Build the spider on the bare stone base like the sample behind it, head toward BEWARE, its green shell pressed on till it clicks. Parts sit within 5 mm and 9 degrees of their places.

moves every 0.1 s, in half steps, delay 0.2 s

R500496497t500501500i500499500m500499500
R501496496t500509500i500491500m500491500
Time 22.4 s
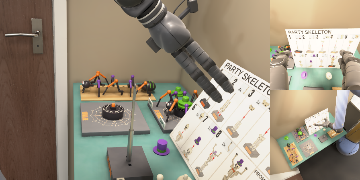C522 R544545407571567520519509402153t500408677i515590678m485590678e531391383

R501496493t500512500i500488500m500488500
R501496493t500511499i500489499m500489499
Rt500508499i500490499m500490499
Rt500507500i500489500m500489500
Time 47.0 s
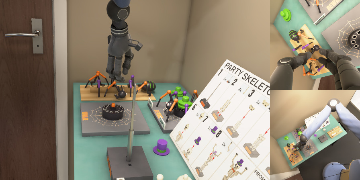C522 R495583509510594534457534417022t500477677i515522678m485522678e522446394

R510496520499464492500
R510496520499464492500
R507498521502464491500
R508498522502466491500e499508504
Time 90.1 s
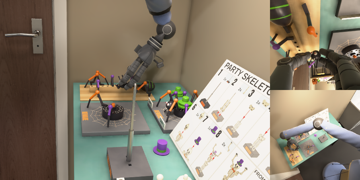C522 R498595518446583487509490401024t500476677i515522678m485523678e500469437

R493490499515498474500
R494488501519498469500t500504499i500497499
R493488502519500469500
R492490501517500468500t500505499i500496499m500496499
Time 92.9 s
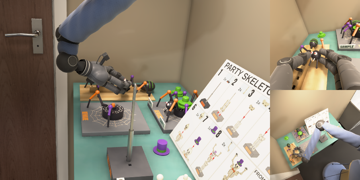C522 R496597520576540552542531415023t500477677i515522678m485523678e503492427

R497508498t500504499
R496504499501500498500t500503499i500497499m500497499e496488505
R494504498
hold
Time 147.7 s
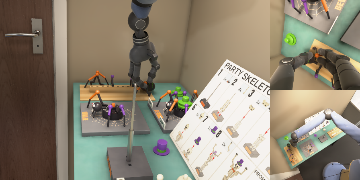C522 R519594523521594525420531450014t500482676i515518678m485518678e520474401

Rt500505500i500495500m500495500
Rt500505500i500495500m500494500
Rt500499500i500494500m500499500
Rt500501499i500499499m500498499
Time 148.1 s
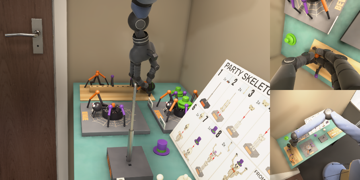C522 R519594523521594525420531450004t500487677i515512678m485514679e520474401

hold
Rm500499499
hold
hold
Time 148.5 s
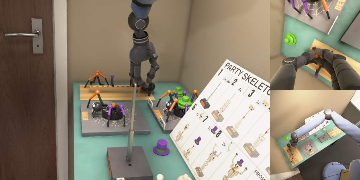C522 R519594523521594525420531450002t500487677i515511678m485512678e520474401

R497494500
R497488500
R497484500
R497480498
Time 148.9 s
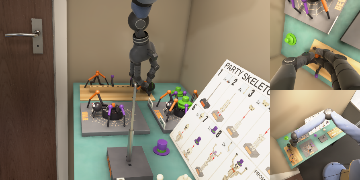C522 R519594523521594525420531450002t500487677i515511678m485513678e520474401

R497474498
R498470499
R497470500
R497474500
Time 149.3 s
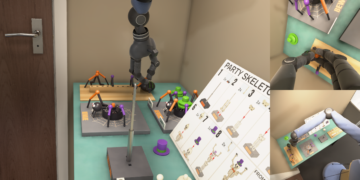C522 R519589523521594525420531450002t500487677i515511678m485513678e521472400

R497480500
R498484499
hold
hold
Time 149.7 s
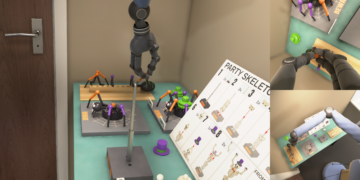C522 R519585523521594525420531450002t500487677i515511678m485513678e521469400

hold
R494488498
R490478490
R479474471e509484479
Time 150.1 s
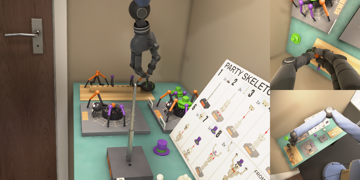C522 R519584523521594525420531450002t500487677i515511678m485513678e521469399

R469476453501498498500
R455478431502492497500
R446482417502488497500
R444484413504486495500
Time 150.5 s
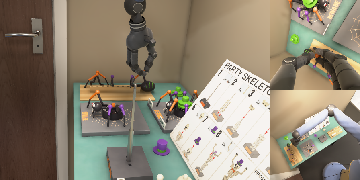C522 R514580515522594526421533449002t500487677i515511678m485513678e523466394

R442486412504484495500e520496419
R441486410504482495500e518494418
R441486410504482495500e516496418
R442486409504484495500e511502417
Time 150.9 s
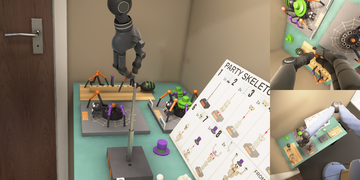C522 R502576495522592532428538441002t500487677i515511678m485513678e528464377

R442484412504484495500e510500419
R442490412504484495500e504506420
R442494414504486495500e502512423
R449504425502488497500e500514432
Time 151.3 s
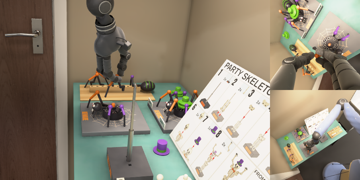C522 R490574475522590538438543434002t500487677i515511678m485513678e530463360

R458516440501490496500
R471530459500492497500
R482536478
R492532491
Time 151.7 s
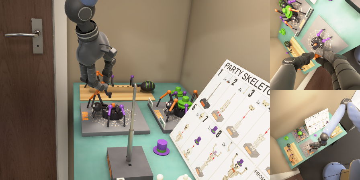C522 R480576460522588542446547430002t500487677i515511678m485513678e531466347

R495524496
R497516498
R496510499
R496506499
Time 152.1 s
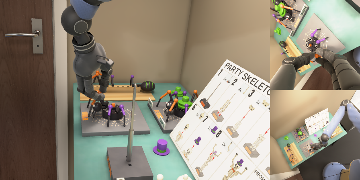C522 R479583458521588542446546430002t500487677i515511678m485513678e530471344

R497502500
hold
hold
hold
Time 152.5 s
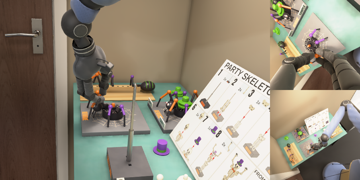C522 R479585458521588542446546430002t500487677i515511678m485513678e530473344

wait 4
R497502500
R497506500
R497504500
R497502500
R497502500
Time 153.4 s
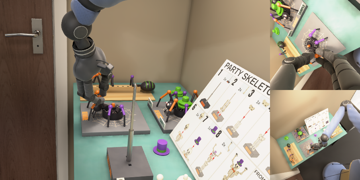C522 R479586458521588542446546430002t500487677i515511678m485513678e530473344

R497502500
R497502500
R497502500
R497500500
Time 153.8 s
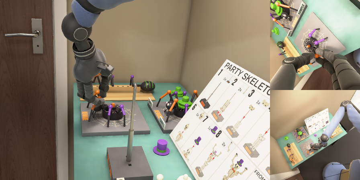C522 R479587458521588542446546430002t500487676i515511678m485513678e530474344

R497498500
hold
hold
R497500500
R497504500
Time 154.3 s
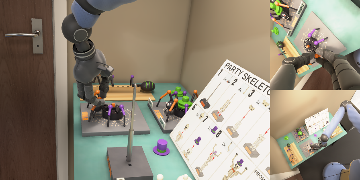C522 R479588459521588542446546430002t500487676i515511678m485513678e530474344

R497506500
R497506500e500504490
R497504500e501502488
R497502500e501504488
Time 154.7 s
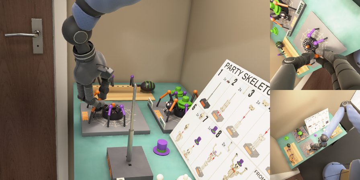C522 R479589459521588542446546430002t500487676i515511678m485513678e530475344

Re501504488
hold
R497498500
hold
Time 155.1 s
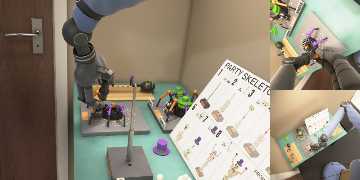C522 R479590459521588542446546430002t500487676i515511678m485513678e530476344

hold
Rt500494501i500507501m500506501
Rt500481501i500520501m500518501
Rt500473500i500524500m500525500
Rt500477499i500523499m500522499
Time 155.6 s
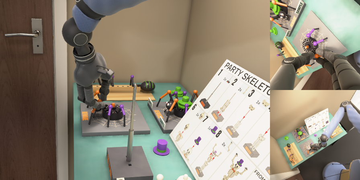C522 R479590459521588542446546430008t500485677i515514678m485515678e530476344

hold
hold
Ri500503500
hold
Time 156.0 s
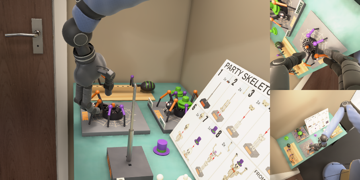C522 R479591459521588542446546430058t500459676i515539678m485539678e530476344

hold
R496496499
R497486498
R495474496
R494454495502502501500e504472485
R495440496502508501500
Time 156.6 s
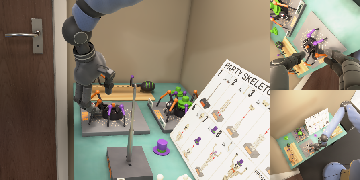C522 R479589458521588542446546430060t500458676i515540678m485540678e530475344

R501440508502516504500
R507448526503524510500
R515466540504530511500
R520482543504534511500
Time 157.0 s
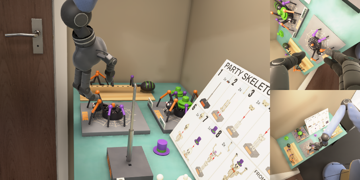C522 R479577459522588542439546436060t500458676i515540678m485540678e530469345

R518494542504536511500
R517498544504536511500e499492547
R517502544504534511500
R518504542505534509500
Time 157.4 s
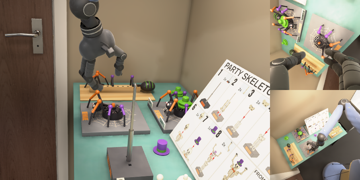C522 R484574469524589539420541456060t500458676i515540678m485540678e530466354

R518504542505536509500
R517504544507536511500
R517506544508534509500
R518504542507534508500
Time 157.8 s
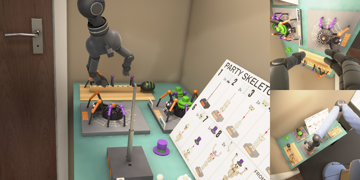C522 R489575478527589536408535481060t500458676i515540678m485540678e530466365

R518502542507536508500
R517504544508536509500e493504538
R518506542508534509500e491508534
R518504542508534506500
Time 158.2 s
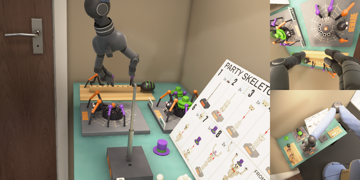C522 R493577488530589533405529509060t500458676i515540678m485540678e528468374

R518504542508536506500
R517504544509536507500
R518504542509534507500
R516504541509534507500
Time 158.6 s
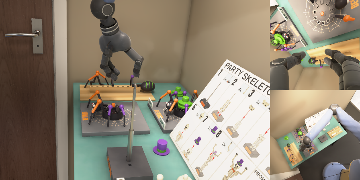C522 R498579498533589530409521536060t500458676i515540678m485540678e526470383

R517504544511534506500
R517504544511534506500e485512539
R516506541511536506500
R515504542511536506500
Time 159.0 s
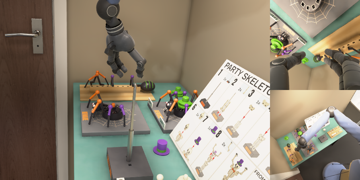C522 R503581507535589528421512560060t500458676i515540678m485540678e524473391

R518504542511534506500
R520502543511534506500
R518506542511534506500
R515508542512534504500
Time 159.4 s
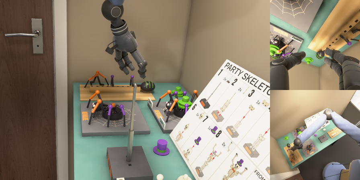C522 R508582517538589525440503580060t500458676i515540678m485540678e520476400

R516510541512534504500e479518540
R519512540510534503500
R521518542512530501500
R522526540509526502500
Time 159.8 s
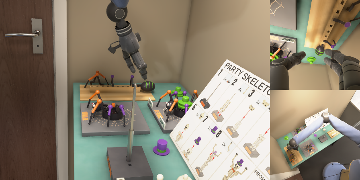C522 R512585526540589522464493593060t500458676i515540678m485540678e516479408

R519532530507516501500
R516534522506508499500
R510528513
R503520505
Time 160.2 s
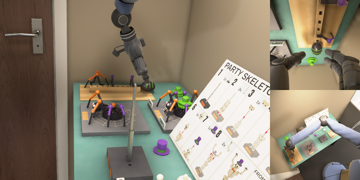C522 R518592534542589520480488597060t500458676i515540678m485540678e511485416

R502514501
R502510501
R500506500
R499502502
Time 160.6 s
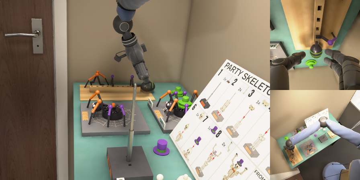C522 R519597536542588520481487597060t500458676i515540678m485540678e510488417

hold
hold
hold
hold
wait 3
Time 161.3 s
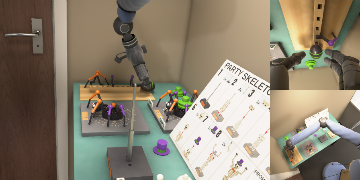C522 R520598536542588521480487597060t500458676i515540678m485540678e510489417

R500502500
R503508500e496502505
R506516502500498500500
R508520506500496500500
R508522506
R508518503
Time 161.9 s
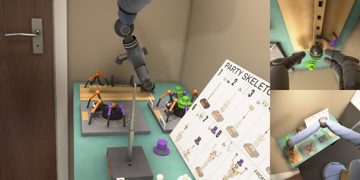C522 R521600536542588521480487597060t500458676i515540678m485540678e510489417

R503510502
R500504500
hold
hold
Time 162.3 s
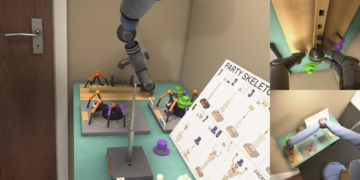C522 R523605537542588521479487597060t500458676i515540678m485540678e509492418

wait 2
Rt500504500i500496500m500496500
Rt500505500i500495500m500495500
R497496500
Rt500505500i500495500m500495500
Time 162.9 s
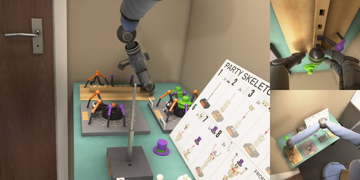C522 R523606537542588521479487597059t500459676i515540678m485540678e509492418

Rt500505500i500495500m500495500
Rt500505500m500495500
Rt500505500i500496500m500495500
Rt500501500i500496500m500495500
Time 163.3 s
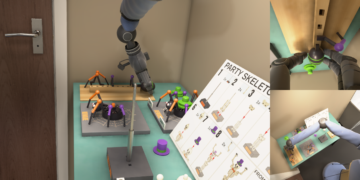C522 R523606537542588521479487597046t500465676i515534678m485534678e509492418

Ri500500501m500499500
Rt500509497i500494498m500494498
Rt500519494i500488496m500488496
Rt500524492i500482495m500482495
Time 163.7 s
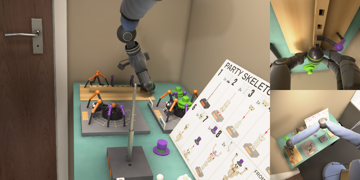C522 R523606538542588521479487597042t500467677i515531678m485531678e509492418

hold
Ri500483495m500482495
hold
hold
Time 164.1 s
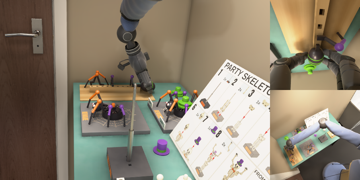C522 R523606537542588521479487597038t500470676i515530678m485530678e509492418

R497492500
R497488500
R498484499
R498480499
R498474499
R496472499
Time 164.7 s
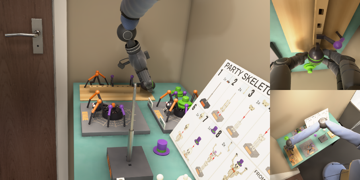C522 R523604538542588521479487597038t500470676i515530678m485530678e509491418

R496472499
R498472499
R498478499
R497484500
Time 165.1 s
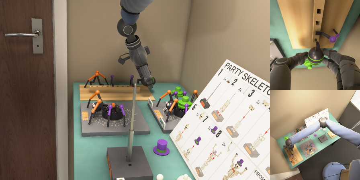C522 R523599538542588521479487597038t500470676i515530678m485530678e510489417

R497490500
hold
R498496499
hold
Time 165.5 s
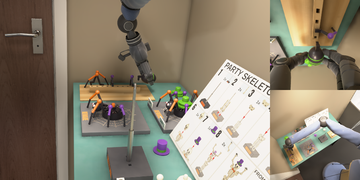C522 R523596538542588521479487597038t500470676i515530678m485530678e510487417

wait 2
R497488498e500492503
R495482491
R489482469
R485488445500498500500
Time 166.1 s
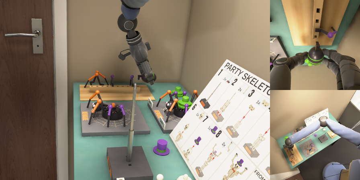C522 R523594537542588521479486597038t500470676i515530678m485530678e511486417

R479490426
R475496412500498500500e531502431
R473500405e531500428
R474502403499498502500e529502424
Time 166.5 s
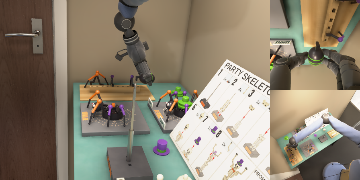C522 R520592524542588522478486597038t500470676i515530678m485530678e516485407

R474502403499496502500e525504423
R474502403e523498424
R473502405498498499500
R476502410498498499500
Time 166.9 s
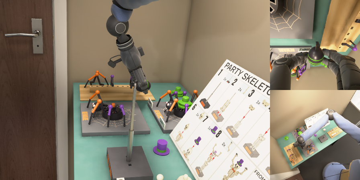C522 R514593502541588524475486596038t500470676i515530678m485530678e522485390

R479504420
R482504432499498502500
R485504448
R488506460
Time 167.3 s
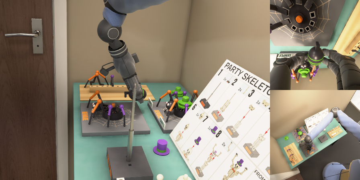C522 R510594483541588524474486596038t500470676i515530678m485530678e526485375

R489506471e502498481
R492506481
R493506489
R495506493
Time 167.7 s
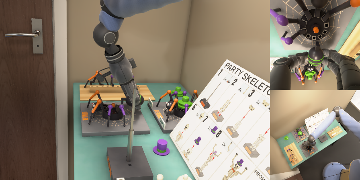C522 R508596475541588524473486595038t500470676i515530678m485530678e527485367

R498504496
R498502499
hold
hold
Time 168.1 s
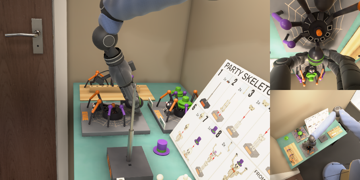C522 R507598474541588524474486595038t500470676i515530678m485530678e527486366

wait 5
R497498500
R497502498
R495502496501500498500
R496502499
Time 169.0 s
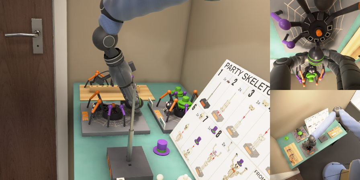C522 R507599474541588524474486595038t500470676i515530678m485530678e527486366

R497502500
R497502500
R497502498
R497502498
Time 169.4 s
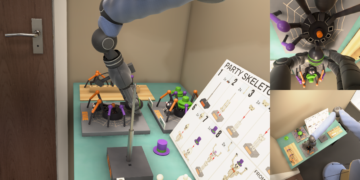C522 R507600474541588525474486595038t500470676i515530678m485530678e527487366

R496504499
R496504499
R497496500
hold
